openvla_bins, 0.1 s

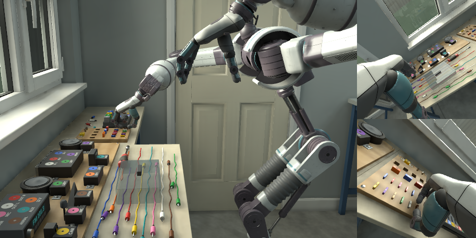R -262 47 1684, -5 94 33, -100 -6 2, 8, tips 24 38 133, 26 77 136, 9 54 93. L 84 -114 921, 0 97 25, 100 0 -1, 119, tips 22 14 152, 30 -130 154, 6 -130 154. Base. Camera 487, 0 -97 -25

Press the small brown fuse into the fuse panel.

128 128 128 128 128 128 12 128 128 128 128 127 128 128 128 128 128 128 128 128 128 128 255 128 128 128 128 128 128 128 128 128 128 128 128
